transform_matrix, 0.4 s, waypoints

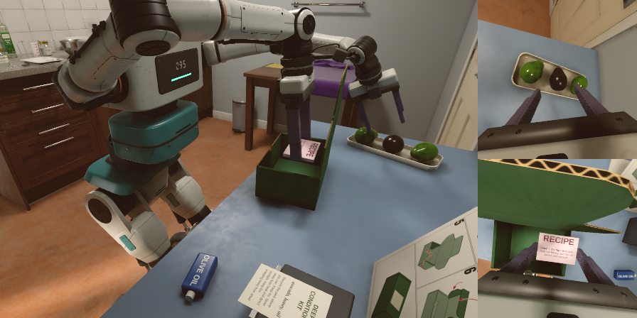R 516 -66 153, 16 -1 -99, 0 -100 1, 99. L 717 290 116, 44 26 -86, 89 2 46, 87. Base. Camera 611 -674 438, -34 81 -48, 92 39 1
right matrix: 0.987 -0.002 0.160 0.516 -0.001 -1.000 -0.008 -0.066 0.160 0.008 -0.987 0.153; gripper: 0.099
left matrix: -0.137 0.887 0.441 0.717 0.964 0.017 0.265 0.290 0.227 0.461 -0.858 0.116; gripper: 0.087
base: 0.000 0.000 0.000

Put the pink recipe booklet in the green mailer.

right matrix: 0.990 -0.041 0.134 0.524 -0.040 -0.999 -0.008 -0.019 0.135 0.003 -0.991 0.059; gripper: 0.097
left matrix: -0.135 0.887 0.442 0.717 0.964 0.015 0.264 0.290 0.228 0.462 -0.857 0.116
base: 0.000 0.000 -0.001
